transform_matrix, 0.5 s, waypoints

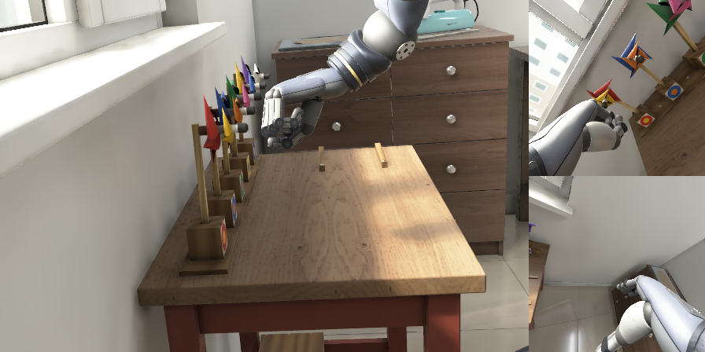R 546 -226 418, 0 0 -100, 100 0 0, 96, tips 15 -12 123, 21 106 124, 4 106 125, -13 107 122, -28 104 102. L 354 571 157, 10 38 -92, -82 -50 -29, 0, tips 35 -65 102, 21 -43 65, 5 -42 67, -10 -38 58, -22 -37 55. Base. Camera -218 1242 393, 64 -71 -29, -76 -65 -8
right matrix: 0.001 1.000 -0.003 0.546 1.000 -0.001 0.000 -0.226 0.000 -0.003 -1.000 0.418; gripper: 0.096; thumb: 0.015 -0.012 0.123; index: 0.021 0.106 0.124; middle: 0.004 0.106 0.125; ring: -0.013 0.107 0.122; little: -0.028 0.104 0.102
left matrix: 0.569 -0.817 0.098 0.354 -0.780 -0.498 0.379 0.571 -0.261 -0.292 -0.920 0.157; gripper: 0.000; thumb: 0.035 -0.065 0.102; index: 0.021 -0.043 0.065; middle: 0.005 -0.042 0.067; ring: -0.010 -0.038 0.058; little: -0.022 -0.037 0.055
base: 0.000 0.000 0.000

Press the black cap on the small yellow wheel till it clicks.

right matrix: 0.001 1.000 0.000 0.545 1.000 -0.001 0.000 -0.224 0.000 0.000 -1.000 0.419
left matrix: 0.572 -0.816 0.084 0.292 -0.777 -0.507 0.373 0.528 -0.262 -0.278 -0.924 0.182; index: 0.021 -0.042 0.064; middle: 0.005 -0.040 0.064; ring: -0.010 -0.037 0.058; little: -0.021 -0.037 0.055
base: -0.001 0.000 0.002
